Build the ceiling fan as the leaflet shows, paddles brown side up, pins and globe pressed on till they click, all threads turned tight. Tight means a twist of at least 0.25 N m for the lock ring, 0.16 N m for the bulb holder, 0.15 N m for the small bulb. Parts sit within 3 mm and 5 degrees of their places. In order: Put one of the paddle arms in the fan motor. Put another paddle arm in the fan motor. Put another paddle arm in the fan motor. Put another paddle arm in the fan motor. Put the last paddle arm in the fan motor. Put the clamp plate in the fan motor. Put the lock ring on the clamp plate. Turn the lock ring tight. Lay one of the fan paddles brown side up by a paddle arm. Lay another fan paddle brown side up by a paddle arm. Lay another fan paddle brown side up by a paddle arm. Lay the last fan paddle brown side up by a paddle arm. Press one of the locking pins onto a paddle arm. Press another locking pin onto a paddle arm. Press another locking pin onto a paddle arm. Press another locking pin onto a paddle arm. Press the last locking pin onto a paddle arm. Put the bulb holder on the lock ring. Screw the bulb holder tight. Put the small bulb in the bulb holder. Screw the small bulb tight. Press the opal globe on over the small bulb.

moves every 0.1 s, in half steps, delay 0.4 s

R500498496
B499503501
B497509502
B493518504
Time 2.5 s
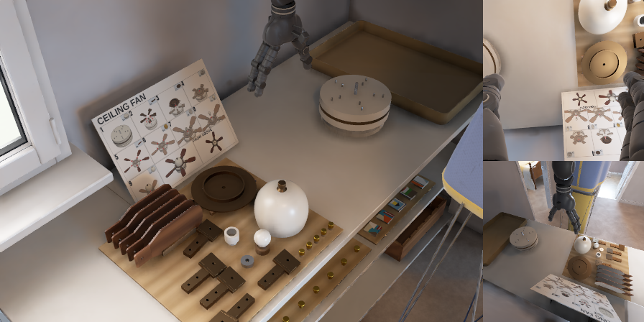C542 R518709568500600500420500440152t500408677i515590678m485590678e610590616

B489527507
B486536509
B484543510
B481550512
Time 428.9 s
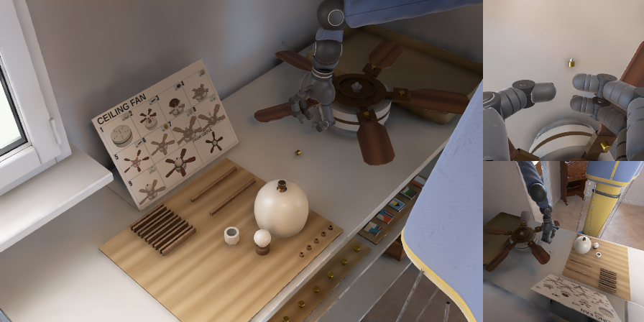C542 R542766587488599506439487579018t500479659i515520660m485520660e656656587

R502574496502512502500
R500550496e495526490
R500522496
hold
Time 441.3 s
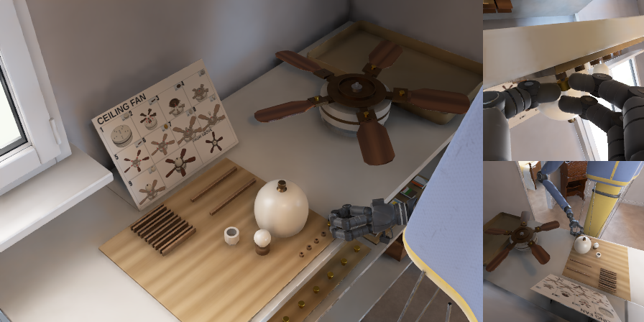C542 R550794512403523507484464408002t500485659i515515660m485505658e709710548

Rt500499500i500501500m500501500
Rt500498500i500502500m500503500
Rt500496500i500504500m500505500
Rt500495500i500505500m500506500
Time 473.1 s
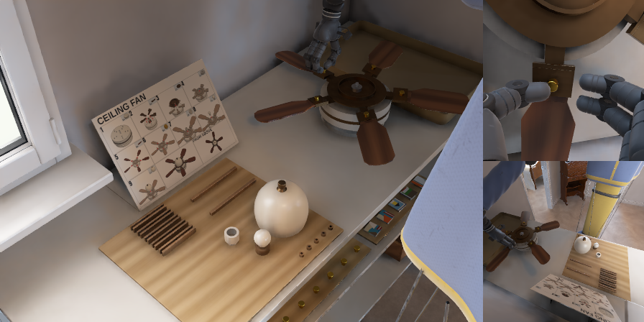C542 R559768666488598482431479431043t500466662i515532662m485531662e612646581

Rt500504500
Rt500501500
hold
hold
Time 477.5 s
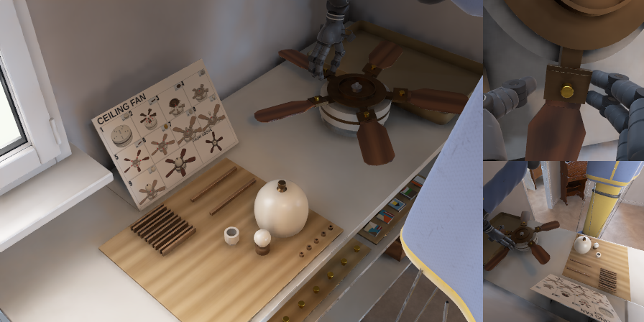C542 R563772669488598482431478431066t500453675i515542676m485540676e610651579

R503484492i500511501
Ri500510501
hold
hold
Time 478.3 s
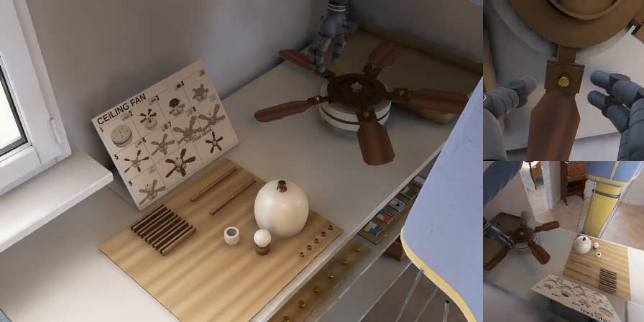C542 R563764670488598482431479431069t500453675i515544676m485545676e613643582

R493456470
R496472472
R496486480
hold
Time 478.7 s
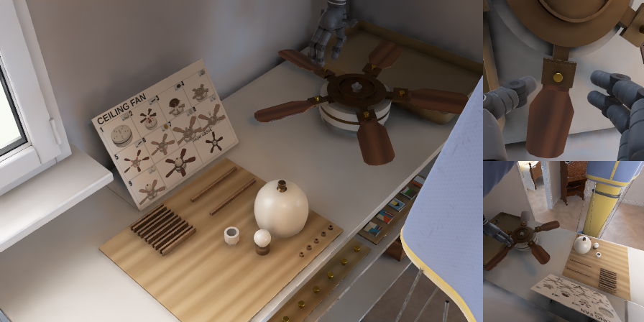C542 R562756668488598482431479431070t500453675i515545676m485545676e619636585

hold
hold
hold
hold
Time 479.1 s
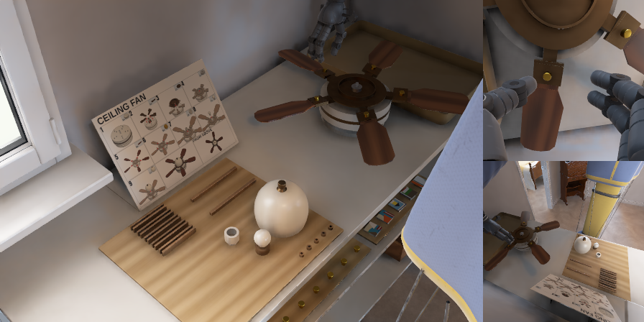C542 R561751665488598482431479431070t500453675i515545676m485545676e626629587

hold
R502498496
hold
hold
hold
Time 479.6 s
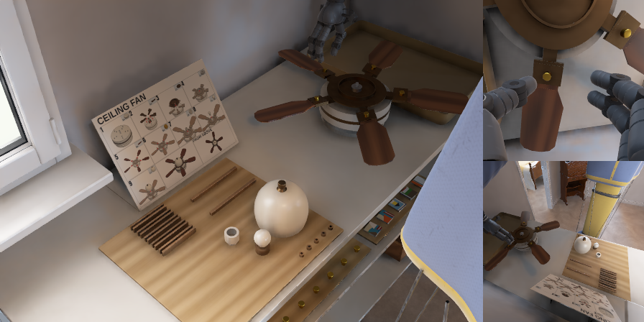C542 R561751665488598482431479431070t500453675i515545676m485545676e626629587

Ri500501500
Rt500494502i500507502m500507502
Rt500479505i500521505m500521505
Rt500465503i500536503m500536503
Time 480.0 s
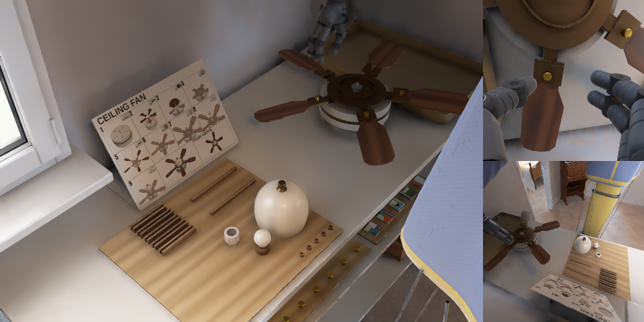C542 R561752665488598482431479431070t500453675i515545676m485545676e625629587

Rt500464500i500536500m500535500
Rt500476497m500525497
Rt500487497i500512497
hold
Rt500498499
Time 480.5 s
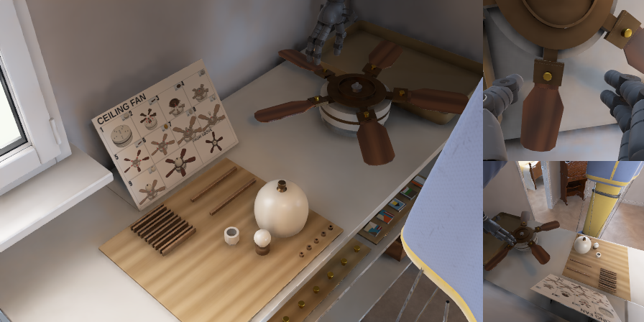C542 R561751665488598482431479431110t500433680i515565681m485565681e625629587

Rt500505500i500496500m500497500
Rt500513500i500488500m500489500
Ri500488500m500489500
Rt500510499i500489499m500490499
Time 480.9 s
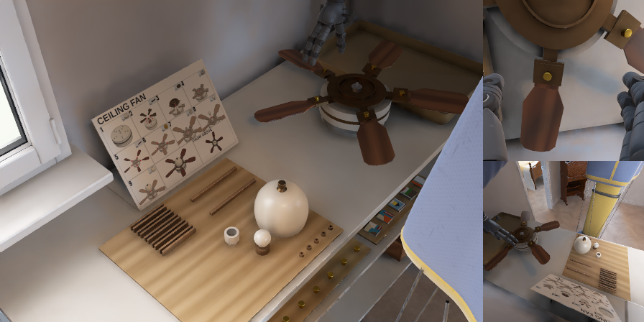C542 R561751665488598482431479431152t500407677i515590678m485590678e625629587

Rt500508499i500489499m500490499
Rt500507500i500488500m500490500
Rt500506500i500487500m500489500
Rt500506500i500487500m500488500
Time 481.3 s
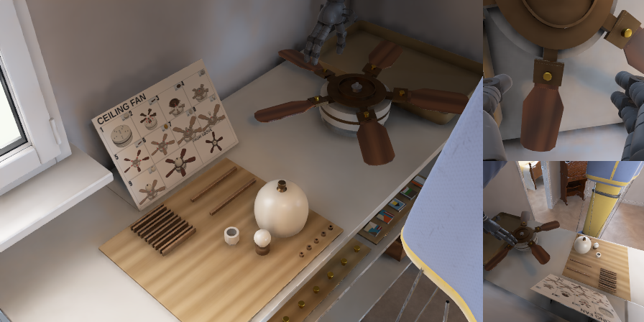C542 R561751665488598482431479431136t500420677i515578678m485579679e625629587

Rt500507500i500487500m500489500
Rt500508500i500487500m500489500
Rt500509500i500487500m500488500
Rt500509500i500488500m500488500
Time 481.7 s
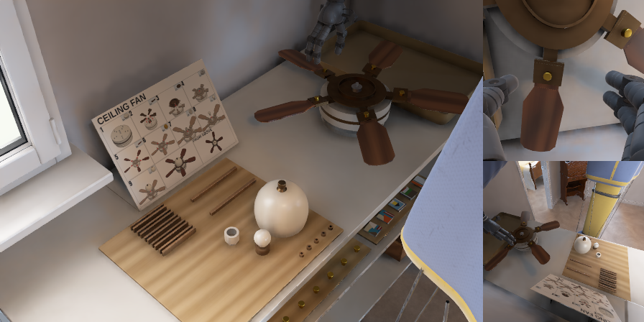C542 R561751665488598482431479431114t500428677i515563678m485566678e625629587

Rt500509500i500488500m500488500
Rt500510500i500488500m500488500
Rt500509500i500490500m500488500
Rt500511500i500495500m500489500
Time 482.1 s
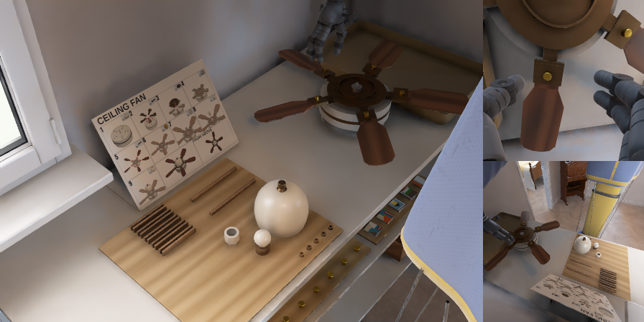C542 R561751665488598482431479431093t500436677i515550678m485554678e625629587

Rt500512500i500497500m500495500
Rt500512500m500496500
Rt500511500
Rt500509498i500491498m500490498
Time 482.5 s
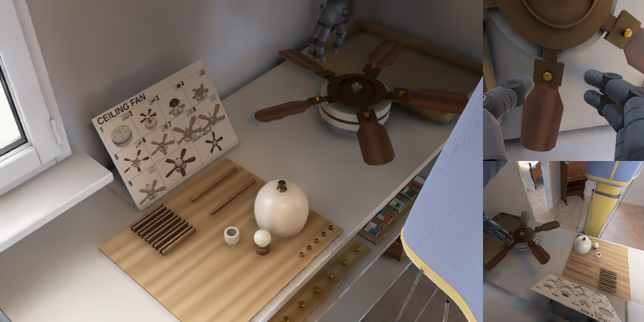C542 R561751665488598482431479431065t500449677i515535678m485538678e625629587

Rt500503500i500499500m500499500
Rt500510498i500493499m500493498
Rt500500501i500504501m500504501
hold
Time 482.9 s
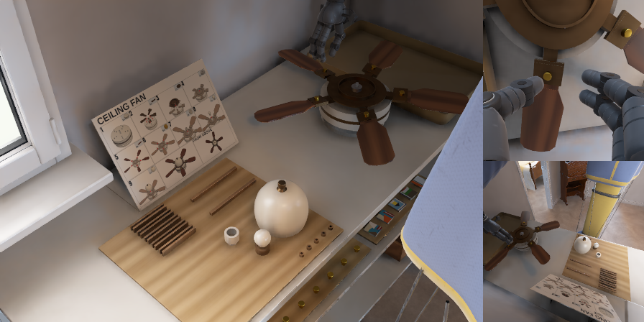C542 R561751665488598482431479431049t500462677i515533678m485534678e625629587

hold
Rm500502500
hold
hold
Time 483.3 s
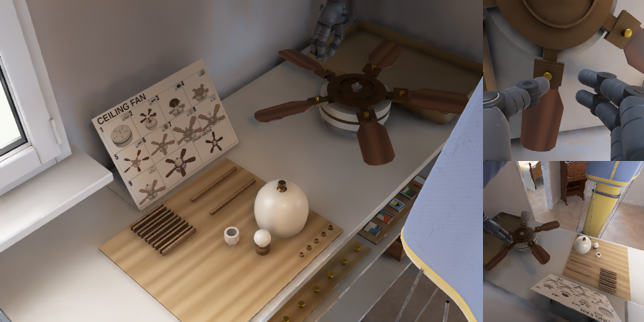C542 R561751665488598482431479431038t500469676i515529677m485529678e625629587

R492492477500490500500
R482488455502480500500
R467488427504468498500
R457494401502456498500
R446498386502448498500
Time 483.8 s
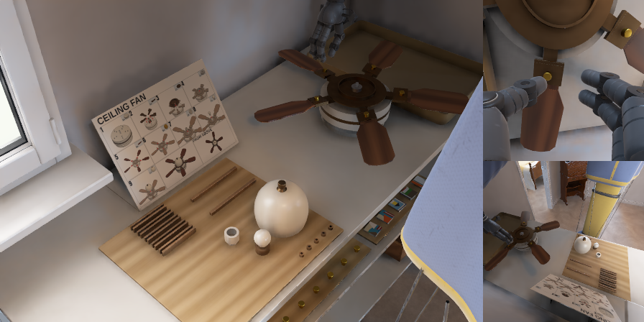C542 R561751665488598482432478430044t500466677i515532678m485532678e625629587

R443498380504444500500
R441498379504442500500
R443496380504442500500
R443496380504444500500
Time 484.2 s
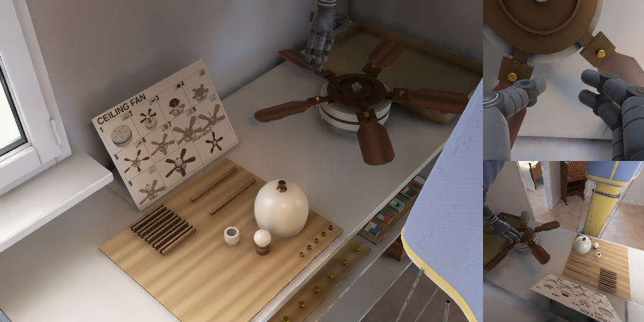C542 R553750648494598481453481414044t500466677i515532678m485533678e629622588

R441496381502444502500
R443498380502444502500
R443498380502444502500e434476478
R443498380502444502500e440484479
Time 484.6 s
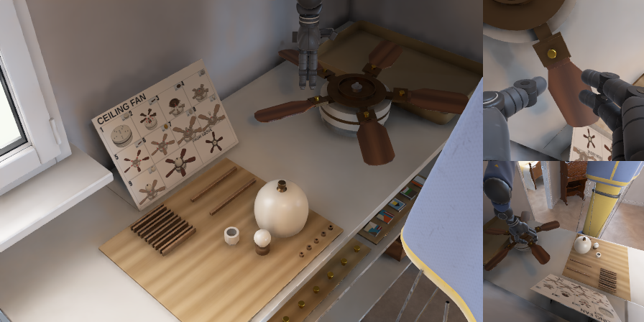C542 R541750622502599485495485401044t500466677i515532678m485533678e626614587

R443496379502444502500e448506482
R443496380502444504500e446508481
R443498380502442504500
R443496380502444504500
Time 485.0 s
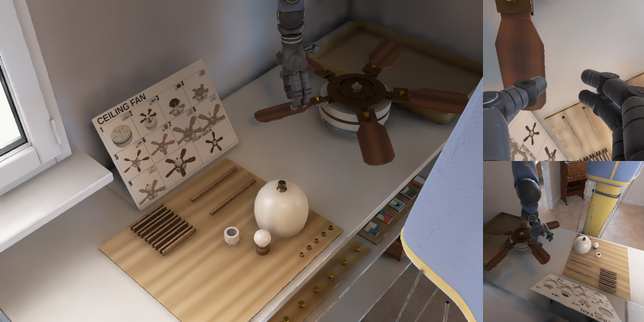C542 R528751596507599489537487408044t500466677i515532678m485533678e616608584

R441498379502444504500
R444498382500444504500
R446498382500444504500e422488455
R446498382500444504500e424488452
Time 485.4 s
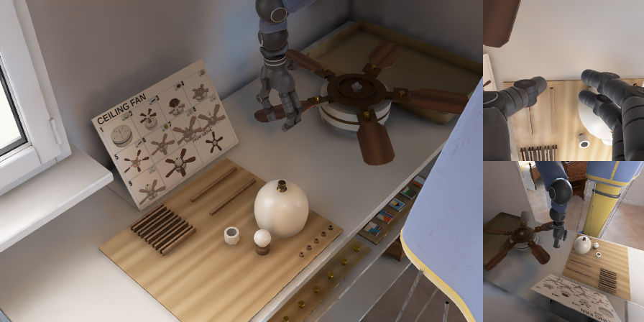C542 R516751571508600495573491432044t500466677i515532678m485533678e603606579

R446498382501444506500e427488450
R445498380499444506500
R444500382498444504500
R446516382498446504500
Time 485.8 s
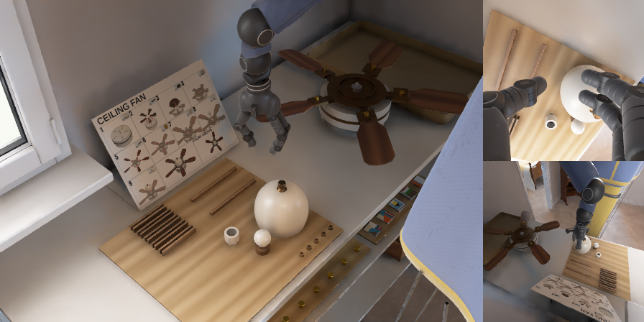C542 R503751545506600500595494469044t500466677i515532678m485533678e587603570

R448536392498450504500
R460556413498458504500e446558459
R470572436498470504500e468590481
R483584461498482502500e488618499
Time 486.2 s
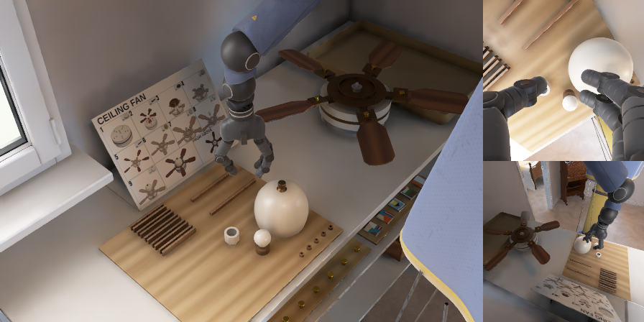C542 R491751519503600501599497512044t500466677i515532678m485533678e570600557

R490588481498490502500e496608498
R497572492e498574496
R500546496e502554500
R504522496e504538504
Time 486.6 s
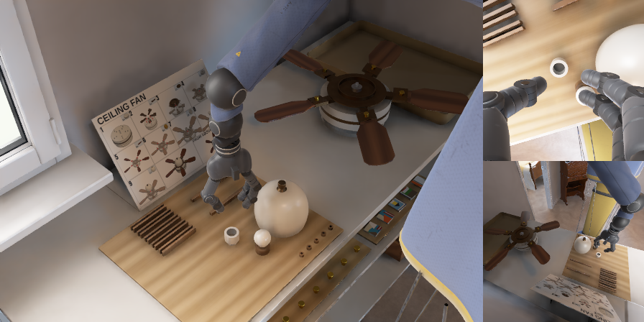C542 R483765502501600501592499539044t500466677i515532678m485533678e557611548

R502504498e504518504
hold
hold
hold
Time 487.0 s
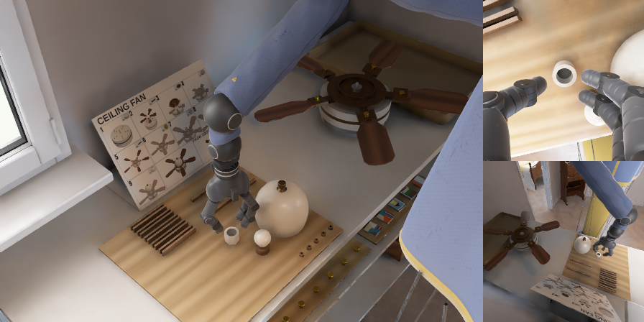C542 R482780500501600500591500542044t500466677i515532678m485533678e556629547

hold
R500498500
R498498504
hold
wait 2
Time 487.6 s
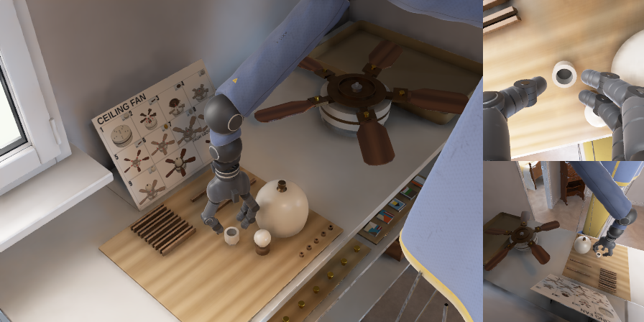C542 R482780501500600500591500542044t500466677i515532678m485533678e557631547

R500514496
R499530494e504544498
R499538494e508566499
R500536496e512568501
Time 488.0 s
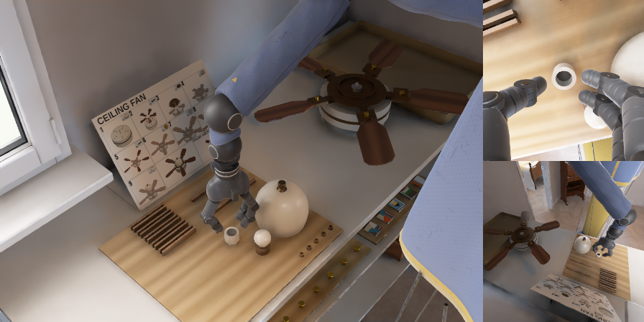C542 R482780501500600500591500542044t500466677i515532678m485533678e557631548

R500528498e514556503
R500516498502498502500e510540501
R502508498
hold
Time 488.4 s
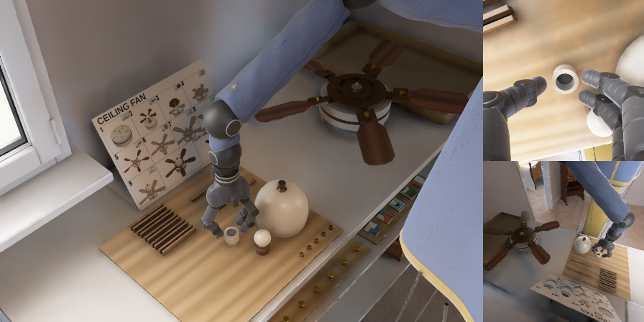C542 R481785501500600500591500542044t500466677i515532678m485533678e558639547

hold
Rt500504500i500496500m500496500
Rt500505500m500495500
Rt500505500i500495500
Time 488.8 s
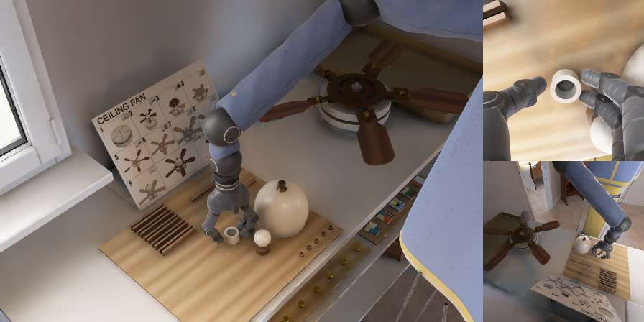C542 R481790501500600500591500542044t500466677i515532678m485533678e560647548

Rt500505500i500496500m500495500
Rt500505500i500496500m500495500
Rt500502500i500496500m500499500
Ri500500501
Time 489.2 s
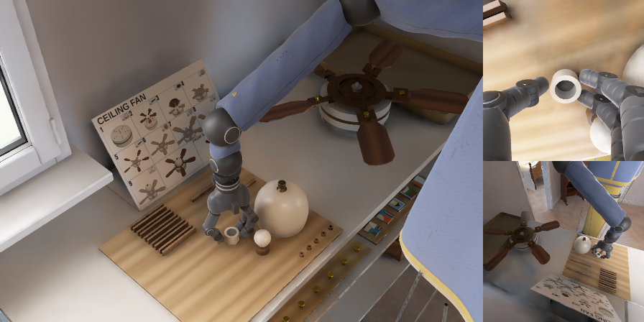C542 R481790501500600501591500543039t500469677i515530678m485530678e560647548

Rt500505498i500498499m500497499
Rt500509497i500495498m500493498
Rt500509497i500494498m500492498
Ri500494498
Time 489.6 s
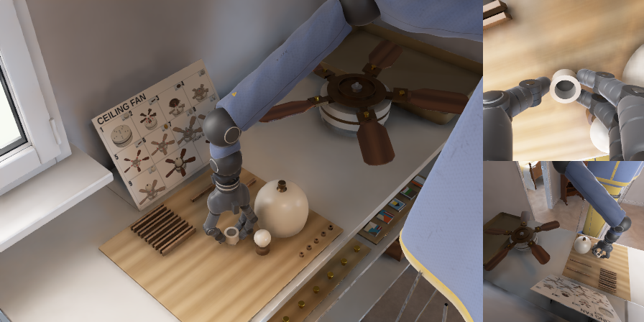C542 R481790501500600501591500543032t500472677i515526678m485527678e560647548

hold
hold
R500476498
R502450498
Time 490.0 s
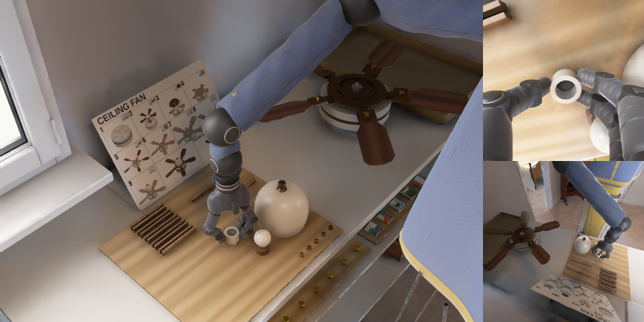C542 R481790501500600501591500543030t500474676i515526678m485527678e560647548

R504418504
R509396509
R520384524500498498500t500509497i500493498m500492497
R534388539500496498500
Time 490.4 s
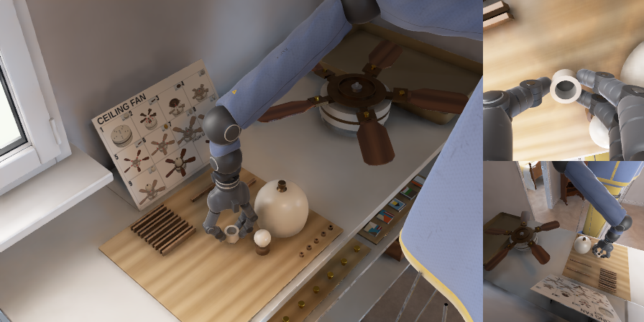C542 R481787501500600501590500543030t500474676i515526678m485527678e561646548

R548400562500494498500m500492498
R559422579498494498500
R568448592498492498500
R575468600500492498500
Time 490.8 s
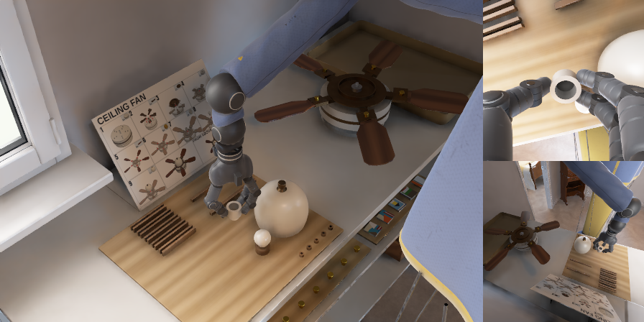C542 R485765505499600501590500543030t500474676i515526678m485526678e565632555

R577484600500492498500e587470551
R577492600500490498500
R575494602500490498500
R577496602500492498500
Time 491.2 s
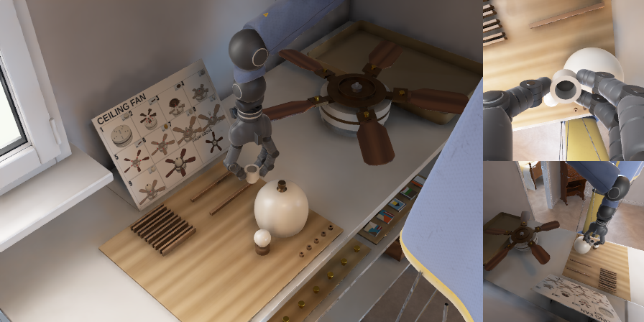C542 R498750523499600500587500548030t500474676i515526678m485526678e581618568

R575494600502492498500
R577494600502492498500
R575494600500492500500e586482525
R575492602500492500500
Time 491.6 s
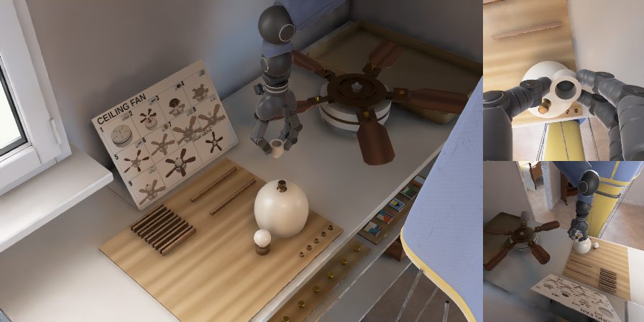C542 R515749546500600500584500554030t500474676i515526678m485526678e601612579

R577492602502490498500
R577492602502490498500
R577494600500492500500
R575494600500492500500e569490508
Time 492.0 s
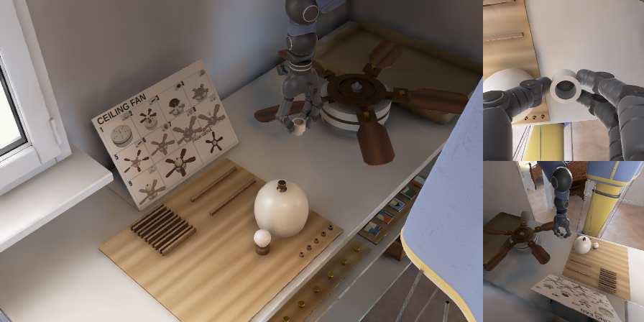C542 R532748569500600500580500559030t500474676i515526678m485526678e621608586

R575494600502490498500
R575492600502492498500
R575494598502492500500
R577494600502490500500e563520505
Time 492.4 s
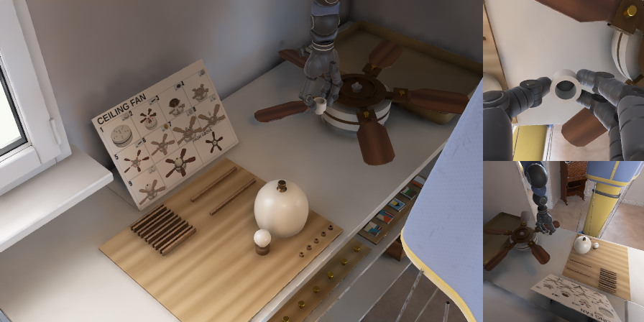C542 R549747592501600500576500565030t500474676i515526678m485526678e640605589

R577492604502490500500e556526503
R575494600502492498500
R566500587502494498500
R552508570502494500500
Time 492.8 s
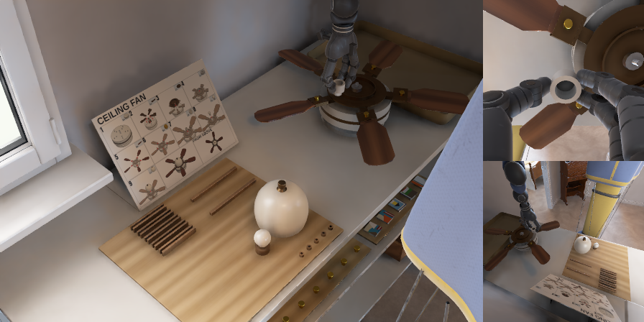C542 R566747615501600500571499570030t500474676i515526678m485526678e653603590

R532522539
R513528515
R502518502
hold
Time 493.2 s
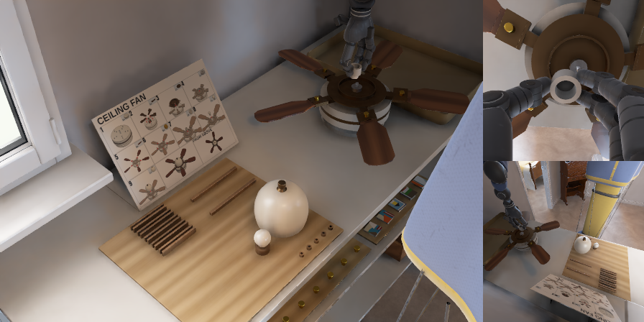C542 R580746634501600500567499574030t500474676i515526678m485526678e664606590

hold
hold
hold
hold
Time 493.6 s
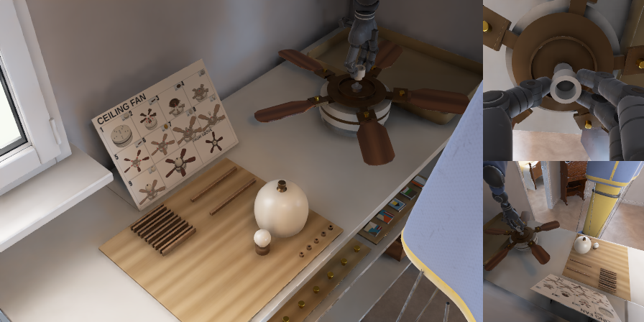C542 R585752640502600501566498575030t500474676i515526678m485526678e665609591

R497496494
hold
hold
hold
R500504496
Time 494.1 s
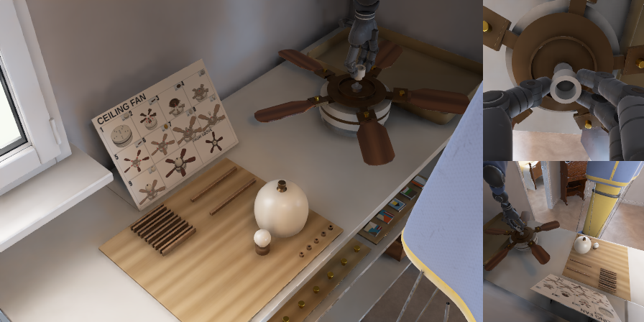C542 R585752640502600501566498575030t500474676i515526678m485526678e665609591

R500512496498498500500
R500516496
R500512498
R498508496
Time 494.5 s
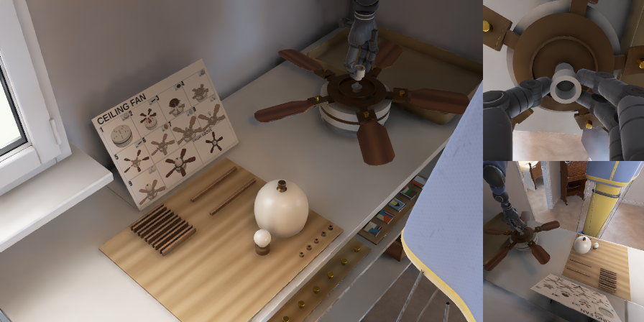C542 R585752640502600501566498575030t500474676i515526678m485526678e665609591

R498504496
R500502496
hold
R500500496
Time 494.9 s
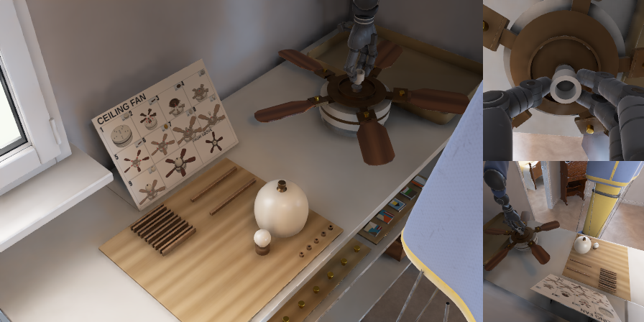C542 R585756640502600500565499576030t500474676i515526678m485526678e664611591

R500504496
hold
hold
R498498496500532500500
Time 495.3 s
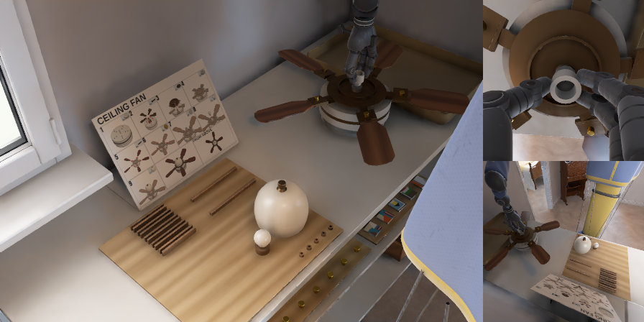C542 R585757640501600500565499576030t500474676i515526678m485526678e663612591

R498498498500566500500t500508498
R500498498500586500500
R500498498500596500500t500507499i500494499
R500500500500600500500e504534502
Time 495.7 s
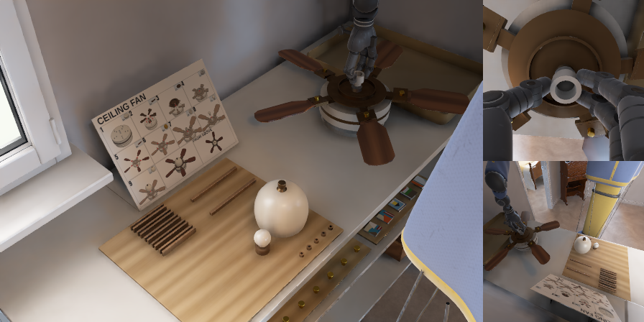C542 R585757640502600500568499573030t500474676i515526678m485527678e663613591

R500498498500602500500t500507498
R500498498500602500500m500493498
R500500498500602500500
R500498498500602500500
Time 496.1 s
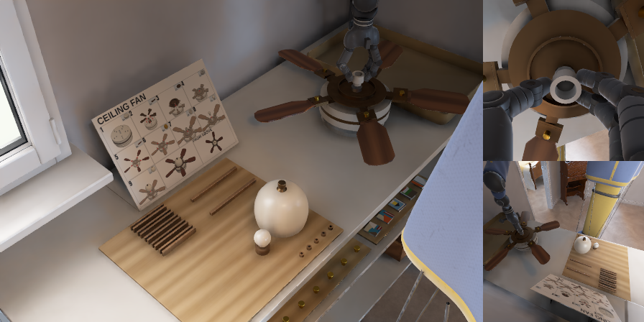C542 R585758640501600499599499517030t500474677i515526678m485526678e666619591

R500498498500600500500
R502498498498602500500
R502498498498600500500e508530497
R502498496500598500500
